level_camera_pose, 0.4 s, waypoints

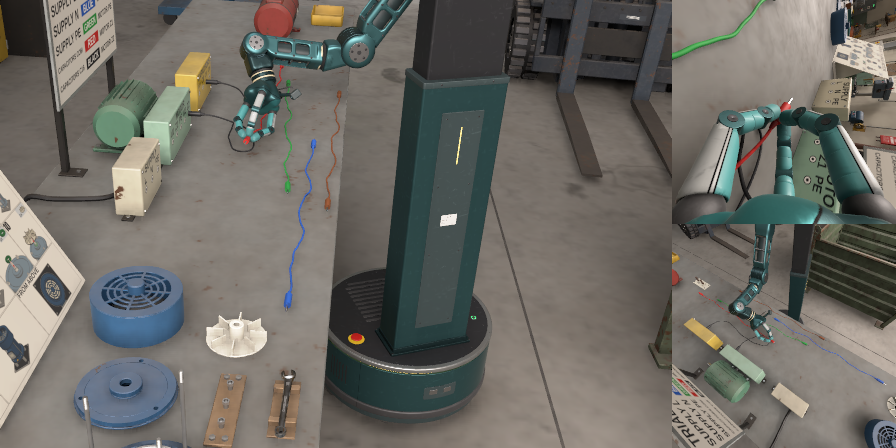R -168 760 1775, -21 48 -85, -78 -61 -15, 3, tips 0 -14 152, 2 1 148, -11 7 152. Base. Camera 815, 3 49 87, 100 -5 0
R458690694479548415422439485003t500500500i500500500m500500500 B500500500

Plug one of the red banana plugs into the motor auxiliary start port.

R450688691448554434418447521000t500508496i499499499m511494494
